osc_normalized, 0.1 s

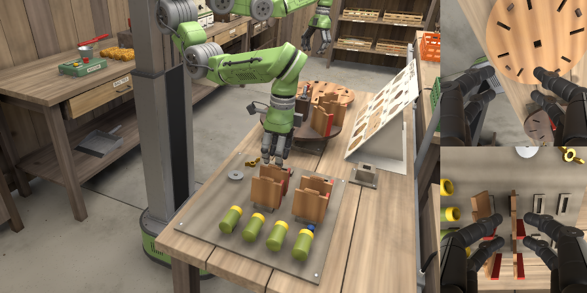R 494 -369 939, 0 0 -100, 0 100 0, 26, tips 18 -21 146, 18 21 147, -18 21 146, -18 -21 146. L 401 442 1027, -5 -13 -99, 94 -35 0, 50, tips 18 33 147, 18 -33 147, -18 -33 147, -18 33 147. Base. Camera 680 -1100 1414, -37 77 -52, 90 44 1

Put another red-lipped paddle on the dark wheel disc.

[-0.002, 0.001, -0.020, 0.000, 0.000, 0.000, 0.62, 0.000, 0.000, 0.000, 0.000, 0.000, 0.000, 0.000, 0.000, 0.000, 0.000, 0.000, 0.000, 0.000, 0.000, 0.000, 0.000, 0.000, 0.000, 0.20, 0.000, 0.000, 0.000, 0.000, 0.000, 0.000, 0.000, 0.000, 0.000, 0.000, 0.000, 0.000, 0.000, 0.000, 0.000]
